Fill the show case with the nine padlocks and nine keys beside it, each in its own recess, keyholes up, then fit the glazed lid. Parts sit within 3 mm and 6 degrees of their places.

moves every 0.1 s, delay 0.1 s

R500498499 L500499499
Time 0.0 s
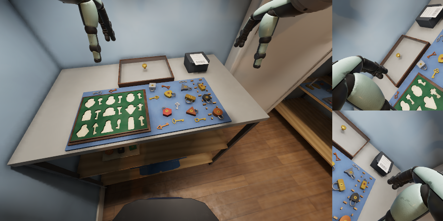C552 R550533321500600500499500600081t513490603i518589604m503590605e614518272 L467529318500600500501500400081t513510603i518411604m503410605e399505275 E499540

R500495498e500496498 L500495498e500496498
R499489497e500485493 L500488497501500500500e500485493
R499480496501500500500e500474489 L499480496e501476489
R500474495e499470489 L499474495e502471488
R500471496e497471491 L500472496e503471489
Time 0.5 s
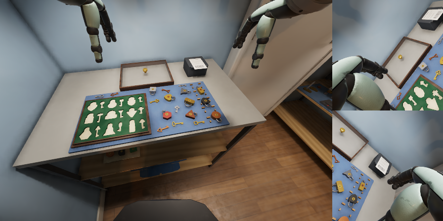C550 R549533323500600501499499600081t513490603i518589604m503590605e614517271 L467528320500600500501500400081t513510603i518411604m503410605e399504274 E499540

R500476499e497475494 L500476499e503476493
R500480501e498478495 L500480501e502479495
R499481502e498478495 L500481502e502478494
R499482500e498479495 L499482500e502479495
R500481498e499479496 L499481498e501480496
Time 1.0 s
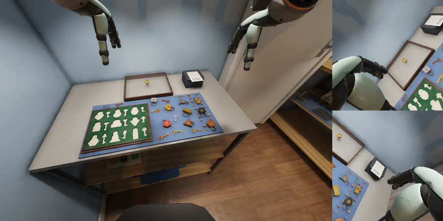C547 R549534329500600500499500600081t513490603i518589604m503590605e613515274 L467529327500600500501500400081t513510603i518411604m503410605e400502275 E499540

R500479499e498478496 L500480499e502478496
R500480500e498477496 L500480500e503477496
R500486500e499479496 L499485500e501480497
R499493501e499487498 L500493501e501488499
L500499501499500500500e501496500
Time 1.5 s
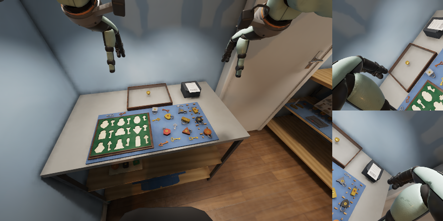C544 R549538336500600501499499600081t513490603i518589604m503590605e612517278 L467534334500600500502500400081t513510603i518411604m503410605e400505279 E499540

hold
R500498499500500500500
hold
L500497497501500500500
L502496498
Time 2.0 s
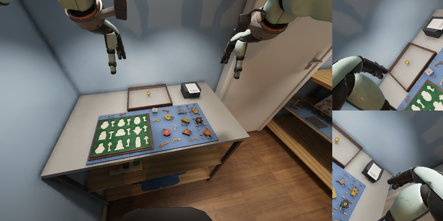C545 R549539337500600500499500600081t513490603i518589604m503590605e612516277 L467534334500600499502499400081t513510603i518411604m503410605e401503278 E499540

L512491502500500501500e515490504
L527482507500499503500e534477505
L540472509503497506500e551466502
L546465508506494508500e562460493
L543460505509493508500e563462484
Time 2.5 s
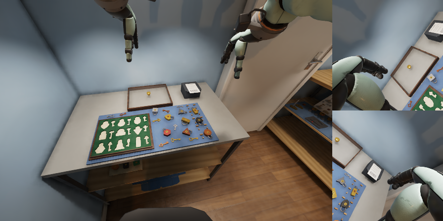C545 R549539337500600500499500600081t513490603i518589604m503590605e613516277 L480526338493600501505502400081t513510603i518411604m503410605e415494280 E499540

L533462500511494506500e552472481
R498497498 L518474498509496503500e532484486
L504488498
hold
L497499500
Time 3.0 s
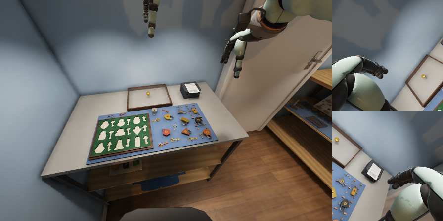C544 R549539337500600500499500600081t513490603i518589604m503590605e611516278 L491513339485598512512514402081t513510603i518411604m503410605e436481273 E499540

hold
hold
hold
L500497497
L499497496
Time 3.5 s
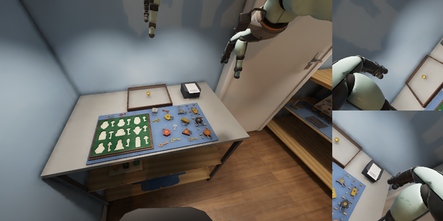C544 R549539337500600500499500600081t513490603i518589604m503590605e612516277 L491513339485598513512514402081t513510603i518411604m503410605e436481272 E499540

L498497497
hold
hold
hold
B501500502
B503502510
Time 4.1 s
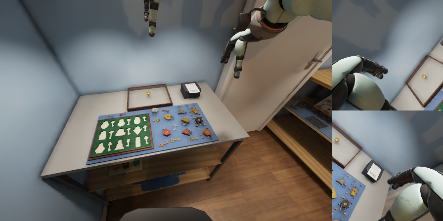C544 R549539337500600500499500600081t513490603i518589604m503590605e612516277 L492512339486598513512514402081t513510603i518411604m503410605e436481272 E499540

B508505524
L497499500500500500500 B513509539
B517512551
B520514561
B522515568
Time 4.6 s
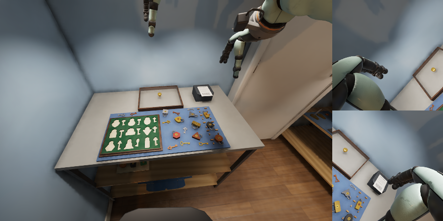C544 R548539337500600500499500600081t513490603i518589604m503590605e610516279 L491512339485598513512515402081t513510603i518411604m503410605e435481273 E499540

B523516570
B523516569
B521515565
B518513556
L499498497 B515510545
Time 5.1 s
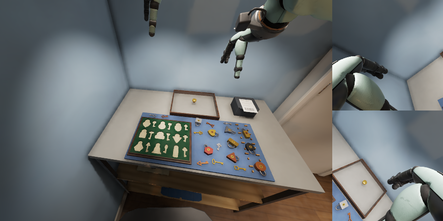C545 R549539336500600500499500600081t513490603i518589604m503590605e612516276 L492512338485598513512514402081t513510603i518411604m503410605e436481271 E499540

B511507532
B506504516
hold
hold
hold
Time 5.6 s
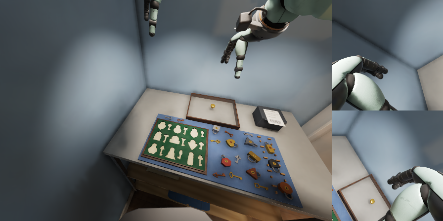C545 R549539336500600500499500600081t513490603i518589604m503590605e613515276 L492512338486598513512514402081t513510603i518411604m503410605e437481271 E499540

hold
hold
hold
hold
hold
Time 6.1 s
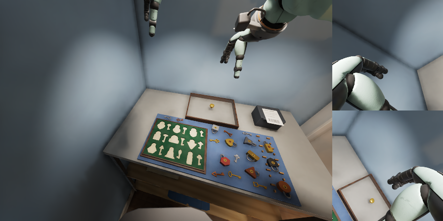C545 R549539337500600500499500600081t513490603i518589604m503590605e612516277 L492512339485598513512514402081t513510603i518411604m503410605e436481272 E499540

hold
hold
E490502
E465508
E438515
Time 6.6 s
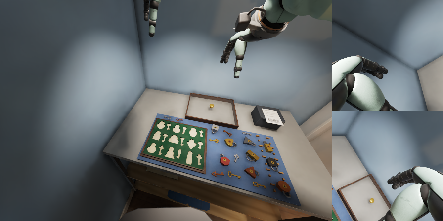C545 R548539337500600500498500600081t513490603i518589604m503590605e611516278 L491512339485598513513515402081t513510603i518411604m503410605e436481272 E498540

E422519
E430517
E455510
hold
hold
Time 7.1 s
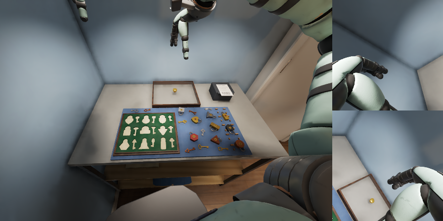C549 R510537348500600500465500594081t513490603i518589604m503590605e589514313 L455511330482598507544515411081t513510603i518411604m503410605e425479249 E479544

hold
hold
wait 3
Ri499500500m500492500
Ri497500500m500471494
Ri496500500m501454476
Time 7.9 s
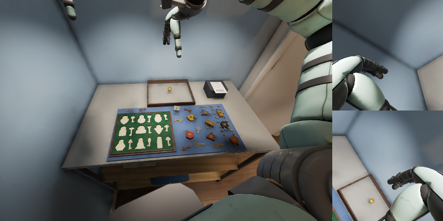C549 R507537348500600500463500593081t513490603i518589604m503588605e587514315 L453511329482598507546515413081t513510603i518411604m503410605e425479247 E478545

Ri496500500m502459464
Rm503478468
hold
Rm500498494
Rm500499495
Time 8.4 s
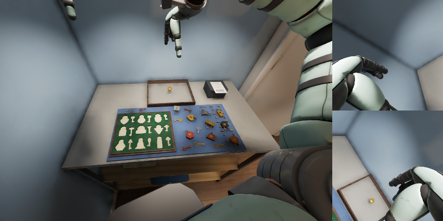C549 R507537348500600500463500593061t513489603i513588604m505537567e587514315 L453511329482598507546514413081t513510603i518411604m503410605e425479247 E478545

R498500499t500503501i500496501
R494506500t500509501i500490501
R489513502t500511501i500488500
R483522504500501500500t500512500i500491499
R477531506t500511500i500491500
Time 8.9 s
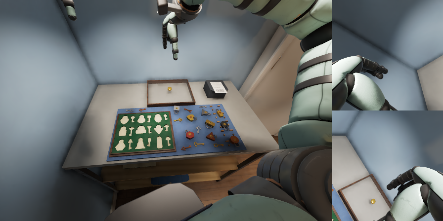C549 R504540349500600500463500593047t513497605i513577606m505536562e585515317 L452511329482598507546515413081t513510603i518411604m503410605e424479247 E478545

R470539508500501500500t500512500i500488500
R466545509t500512500i500488500
R465548510501502500500t500510500i500489500
R464549510t500509500i500488500
R464549510501501501500t500509500i501488500
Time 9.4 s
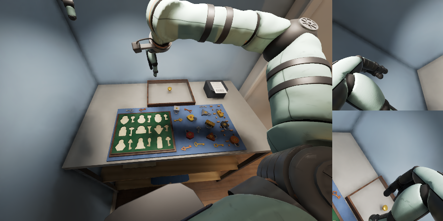C549 R491560354501600499465501594024t513513605i513562605m505536562e571525325 L453511329482598507546515413081t513510603i518411604m503410605e425479247 E478545

R465549510501501501500t500510500i500494500
R465550510501502501500t500511500i500495500
R464550511t500506498i501492497
R464549511501501501500t500500499i500498500
R465549510501501501500t500502500i500499500
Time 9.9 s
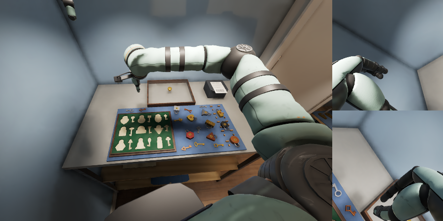C549 R469591361501600499468501595001t513528604i513548605m505536562e551541331 L453511329482598507546515413081t513510603i518411604m503410605e425479247 E478545

R466548510501501501500t501514496i502488495m500500499
R469545509501501501500t503528487i505473485m500500497
R475539507502501501500t499499501i499504501m500500501
R482532505502501501500t500498501i499503502m500501500
R489522503t501495501i499507502m500500502
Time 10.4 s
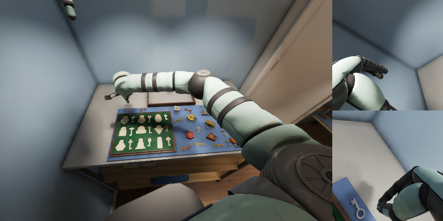C549 R452617366501600499470501595000t512534603i515542603m505536561e531558326 L453511329482598507546514413081t513510603i518411604m503410605e425479247 E478545

R495514501t500497501
R499506500t500498501m500500501
Ri500501500
R501498500t500501500
hold
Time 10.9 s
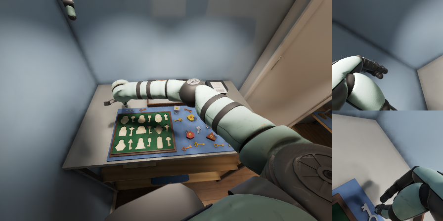C549 R449624368500600500470500595000t513530604i514548605m505537563e526563324 L453511329482598507546515413081t513510603i518411604m503410605e425479247 E478545

R501497499t500496500i499505500
R504493499500498500500t500495500
R510489500500495500500t500495500
R518489501500490500500
R525492502500486500500i500501500e533493511
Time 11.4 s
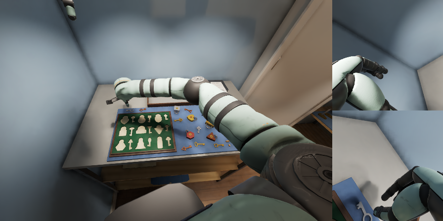C549 R452621368500600501465499594007t512526604i513553605m505537563e530562325 L453511329482598507546514413081t513510603i518411604m503410605e425479247 E478545

R531496503500482500500e539494510
R534499503499481500500
R531501503499482500500
R524505502500486500500
R515507501500491500500
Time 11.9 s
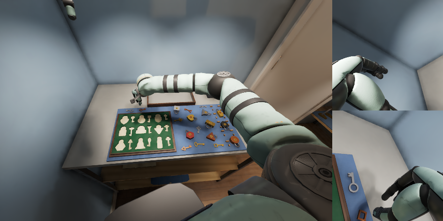C549 R467621370500600501437499578008t513525604i513553605m505537563e550559329 L453510329482598507546515413081t513510603i518411604m503410605e425479247 E478545

R508507500499495500500
hold
R500500499
hold
hold
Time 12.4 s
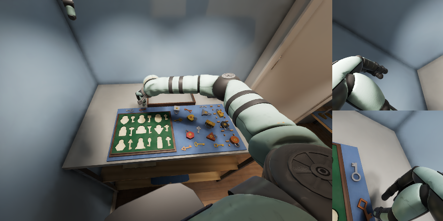C549 R470624370500600500432500574008t513525604i513553605m505537563e555561329 L453511329482598507546514413081t513510603i518411604m503410605e425479247 E478545

hold
hold
R500497497
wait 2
Rt500499500i500501500
R500501499501502501500i500502500
R499504499502504501500
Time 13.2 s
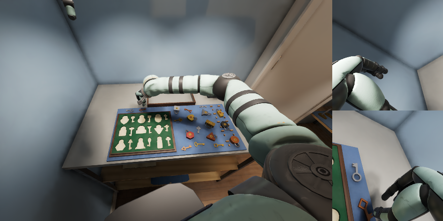C549 R470624370500600500432500574008t513525604i513553605m505537563e555561329 L453511329482598507546515413081t513510603i518411604m503410605e425479247 E478545

R499508499502505501500
R499511500501506500500
R499513500500506500500
R499514499500505500500
R499512499
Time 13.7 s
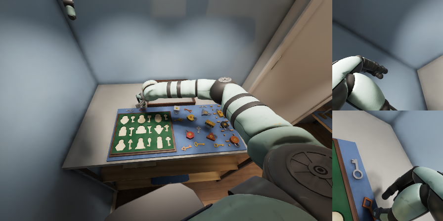C549 R470629371499600502440498580009t512524604i513555605m505537563e553565328 L453510329482598507546515413081t513510603i518411604m503410605e425479247 E478545

R500509499
R501505499500495500500
R500500499501489500500
R500499499500483500500
R501500499500479500500
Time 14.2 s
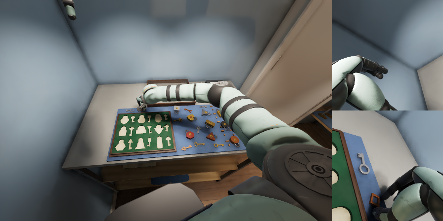C549 R470634371499600502437498578009t513524604i513555605m505537563e552568328 L453510329482598507546515413081t513510603i518411604m503410605e425479247 E478545

R501499499500477500500t499499500
R500499499500475500500
R500499499500475500500t498497500
R500499499500475500500t497497501
R500499499500474500500
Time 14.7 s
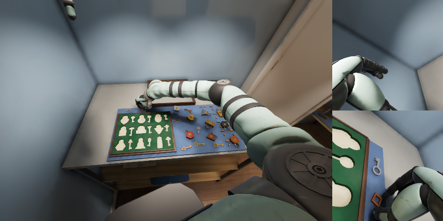C549 R469634370499600501409498542009t514525604i513555605m505537563e553567328 L453511329482598507546515413081t513510603i518411604m503410605e425479247 E478545

R500499499500475500500t499500500m500500499
R500499498500478501500i500499500
R500499498500481501500t499501500
R500499498500486500500m500500499
R500499498500492500500
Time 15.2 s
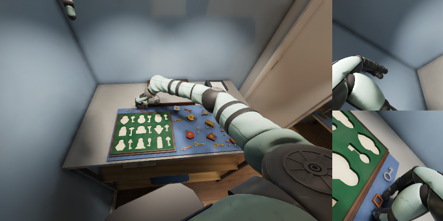C549 R469634370498600500400498500009t514524604i513555605m505537562e546573326 L453511329482598507546515413081t513510603i518411604m503410605e425479247 E478545

R500497499500498500500
R500495499500503500500
R500489498500505500500
R500484498501504500500t500499500i500501500m500500501
R500483498
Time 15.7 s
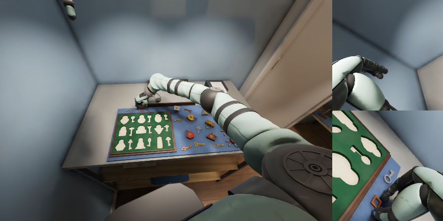C549 R469633370498600500400498496008t513525605i513554605m505537561e547572326 L453511329482598507546514413081t513510603i518411604m503410605e425479247 E478545

R500485498500500500500e501490503
R500490498
hold
hold
hold
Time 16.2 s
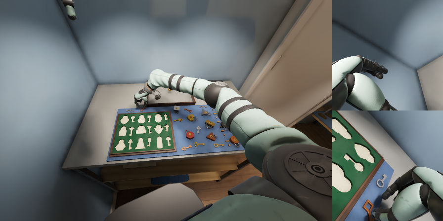C549 R469627370498600500400498498010t513524605i513555605m505537562e549568327 L453511329482598507546515413081t513510603i518411604m503410605e425479247 E478545

R499492499500502500500t500503500i500498500
R498485498500505500500t500502500i500499500
R496484498500511500500m500500499
R493487498500518499500i500499500m499500500
R490490497500525499500t500501500
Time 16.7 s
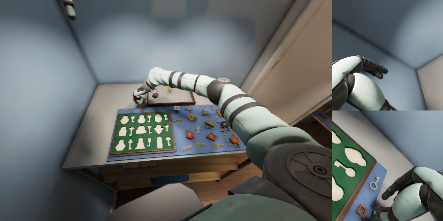C549 R468622370498600500400498507007t513526605i513554605m505537562e551565328 L453511329482598507546514413081t513510603i518411604m503410605e425479247 E478545

R488495497499531500500m500500501
R487497496499533500500t500502500
R486498496500534499500m500500499
R486498497500535500500m500499500
R487498497500535500500i500499500m500500499
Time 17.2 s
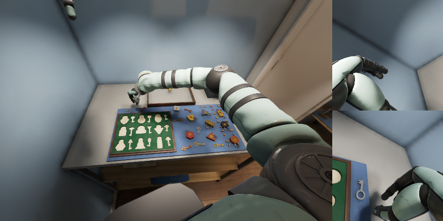C549 R461620369500600500424500565005t513527605i513553605m505537562e547554330 L453511329482598507546514413081t513510603i518411604m503410605e425479247 E478545

R486498497500534500500t500499500m500500501
R486498497501535499500i500499500
R487498497501534499500e461499489
R488500497500532499500
R490502497500528500500
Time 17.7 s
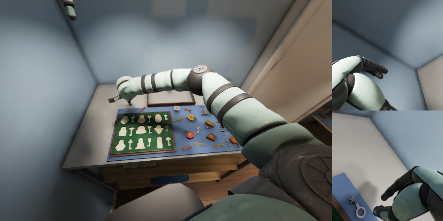C549 R454620368500600500477500597005t513527605i513552605m505536563e531553327 L453511329482598507546515413081t513510603i518411604m503410605e425479247 E478545

R492505496500522500500
R495508497500515499500
R498509498500508499500
R500505498501504500500
hold
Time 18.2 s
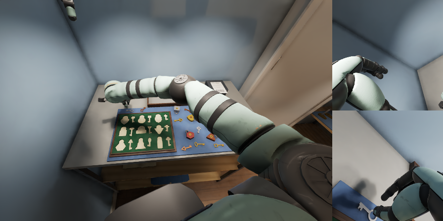C549 R451624368500600500507500600005t513527605i513552605m505537563e517557321 L453511329482598507546514413081t513510603i518411604m503410605e425479247 E478545

hold
hold
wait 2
R501499500
hold
hold
